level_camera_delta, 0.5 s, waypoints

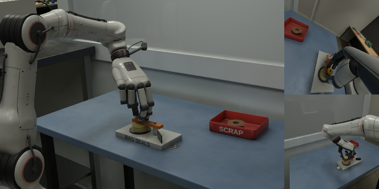R -35 484 1310, 0 100 0, 45 0 -89, 34, tips 22 38 177, 34 94 178, 9 94 178, -14 57 87, -30 56 80. Base. Camera 569, -2 30 95, 100 5 0

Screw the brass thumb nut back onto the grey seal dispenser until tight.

R499500500501385500499t500501500i500500500m500500500r500500507l500500504 B500500500
